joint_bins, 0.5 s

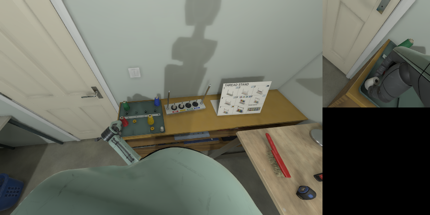R joints -74 7 99 -21 -75 36, 283 499 37, 0 0 -100, 79 61 0, 10, tips 20 34 148, 21 74 149, 8 52 87, -13 48 77. Torso joints 744. Base. Head 24 54. Camera 97 30 865, 54 24 -81, 41 -91 0

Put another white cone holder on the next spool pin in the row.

128 131 142 129 112 122 0 128 128 128 128 128 128 128 128 124 128 128 125 128 128 128 128 128 128
